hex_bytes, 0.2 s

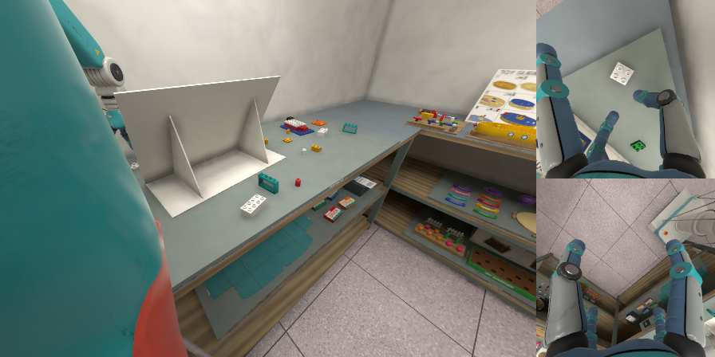R 521 -24 -135, 0 100 0, -61 0 79, 126, tips 0 -73 123, 72 0 123, 0 72 123, -72 0 123. L -429 249 539, -1 100 1, -86 -1 51, 32, tips 0 23 123, 96 0 108, 0 -23 123, -96 0 108. Base. Head 52 34. Camera 327, 0 57 82, 100 0 0

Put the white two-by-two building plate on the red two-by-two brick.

8008008008008008000008008008008008008008008008008008008008C587E87F7FD8015EFBE7800800800800800800800800800800800800800800800800800
